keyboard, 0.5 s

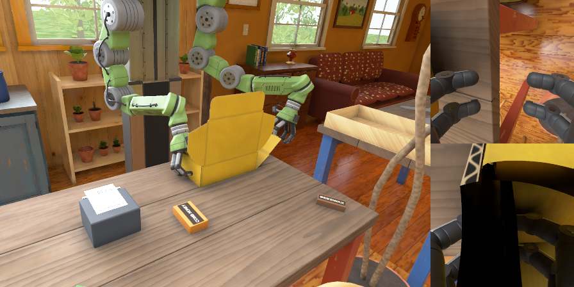R -45 525 874, 31 85 -42, 81 -1 59, 4, tips 20 -12 130, 18 8 130, -18 9 129, -18 -12 130. L 297 490 1141, -32 92 -22, 75 39 53, 48, tips 18 32 130, 18 -32 131, -18 -32 131, -18 32 130. Base. Camera 538, 3 41 91, 100 -7 0

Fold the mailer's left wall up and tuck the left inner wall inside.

R> x4 L> a37 f4 s24 j1 x1
